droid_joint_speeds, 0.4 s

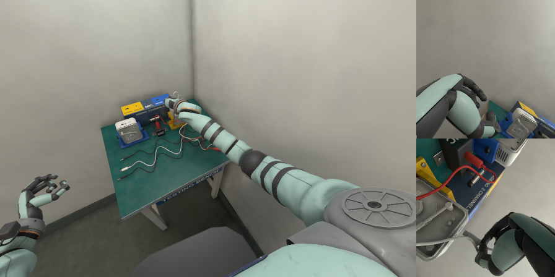R joints 48 14 -23 70 2 -34 -35, 725 -114 961, 88 -41 -26, 42 91 1, 0, tips 14 32 91, 16 44 93, 6 38 52. L joints -12 17 8 131 41 -36 81, 439 279 970, 70 -69 -19, -71 -71 -4, 12, tips 14 -22 91, 15 -56 92, 5 -36 62. Torso joints 264. Base. Head -21 45. Camera 122 -29 1386, 58 -26 -77, -36 -93 4

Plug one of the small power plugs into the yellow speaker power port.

[0.01, 0.04, -0.05, -0.01, 0.06, 0.03, -0.03, 1.00, 0.000, 0.000, 0.000, 0.000, 0.000, 0.000, 0.000, 0.000, 0.000, 0.00, 0.00, 0.00, 0.00, 0.00, 0.00, 0.00, 0.86, 0.000, 0.000, 0.000, 0.000, 0.000, 0.000, 0.000, 0.000, 0.000, 0.000, 0.000, 0.000, 0.000, 0.00, 0.00]
